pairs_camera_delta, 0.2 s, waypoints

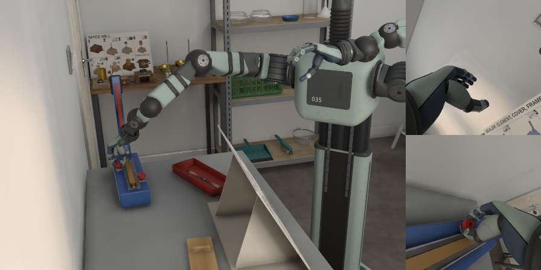R -291 97 1595, 3 93 38, -83 -19 53, 18, tips 12 23 104, 21 54 105, 5 54 105, -8 35 48. L 246 -171 1213, -71 71 3, 63 62 47, 49, tips 12 -8 104, 17 -70 105, 4 -70 105, -11 -71 102. Base. Camera 755, -4 -93 -37

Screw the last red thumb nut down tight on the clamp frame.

R: position x=-1 y=-2 z=+0 rotation rx=+0.0 ry=-2.9 rz=-1.3 grip=+1 thumb thumb_x=-1 thumb_y=+0 thumb_z=+0 index index_x=+0 index_y=+1 index_z=+0 middle middle_x=+0 middle_y=+1 middle_z=+0 ring ring_x=+0 ring_y=+0 ring_z=+0 | L: position x=+0 y=+1 z=-1 rotation rx=-0.1 ry=+0.0 rz=+0.0 grip=+1 thumb thumb_x=+0 thumb_y=+0 thumb_z=+0 index index_x=+0 index_y=+0 index_z=+0 middle middle_x=+0 middle_y=+0 middle_z=+0 ring ring_x=+0 ring_y=+0 ring_z=+0 | base forward=+0 left=+0 turn_left=+0.0
